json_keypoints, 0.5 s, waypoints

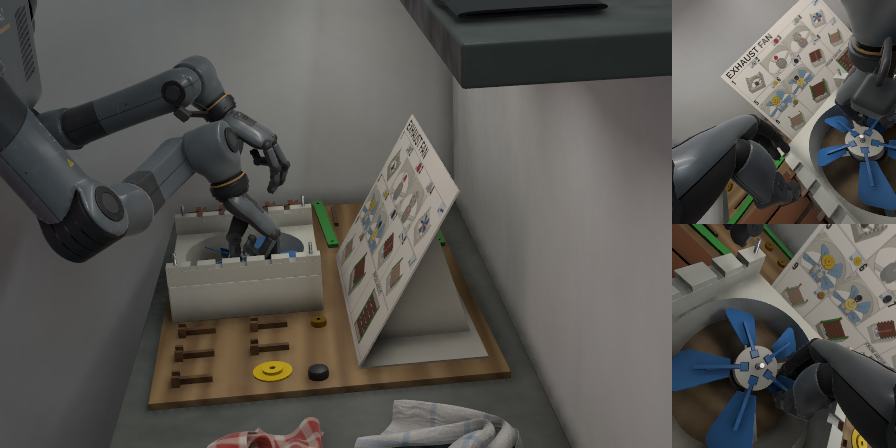R 426 80 69, -33 -10 -94, 94 2 -34, 12, tips 16 38 123, 25 66 124, 6 67 124, -14 43 57. L 454 250 161, 1 0 -100, -96 27 -1, 43, tips 17 -17 124, 26 -77 125, 6 -77 124, -13 -40 67. Base. Camera 496 -1497 741, 5 93 -36, 100 -8 -5
{"right": {"points": [465.7, 92.0, 181.0, 410.6, 79.5, 74.0, 440.8, 80.2, 63.2], "thumb": [16.2, 37.7, 122.7], "index": [25.3, 66.1, 124.1], "middle": [5.6, 66.5, 123.8], "ring": [-13.5, 42.8, 56.6]}, "left": {"points": [453.1, 249.9, 280.8, 423.3, 258.8, 160.6, 484.4, 241.7, 160.9], "thumb": [16.8, -16.8, 123.6], "index": [26.3, -76.7, 124.5], "middle": [5.6, -76.7, 124.4], "ring": [-13.1, -40.2, 67.2]}, "base": [0.0, 0.0, 0.000]}

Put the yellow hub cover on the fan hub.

{"right": {"points": [465.8, 92.0, 181.1, 397.9, 79.2, 78.6, 453.6, 80.4, 58.7], "thumb": [17.2, 19.4, 123.8], "index": [26.0, 74.2, 125.2], "middle": [5.6, 74.9, 124.9], "ring": [-13.3, 40.6, 66.6]}, "left": {"points": [453.1, 249.8, 280.8, 423.2, 258.7, 160.7, 484.5, 241.5, 161.0], "thumb": [16.0, -16.8, 123.4], "index": [26.2, -76.8, 124.2], "middle": [5.6, -76.8, 124.4], "ring": [-13.1, -40.2, 67.4]}}
